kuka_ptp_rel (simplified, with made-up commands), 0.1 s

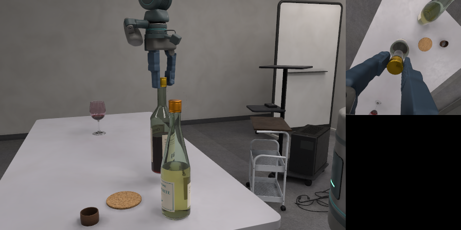R joints 4 40 83 0 56 21, 659 -51 321, 0 0 -100, 43 90 -1, 32. Torso joints 285. Camera 195 731 417, 46 -87 -21, -89 -46 -1

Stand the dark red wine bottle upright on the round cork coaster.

PTP_REL {A1 -2.02, A2 0.52, A3 -0.92, A4 0.10, A5 0.26, A6 3.74}
GRIP(22.1)
